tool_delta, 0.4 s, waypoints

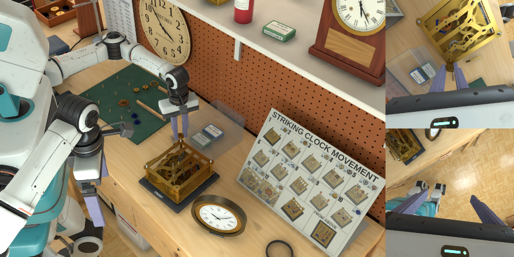R -222 787 582, 0 100 0, 10 0 -100, 128. L -59 1077 1065, 0 100 0, -93 0 -36, 23. Base. Camera 1199, -1 70 71, 100 1 0

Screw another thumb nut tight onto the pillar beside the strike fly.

R500499500 L500500507501500501490 B500500500
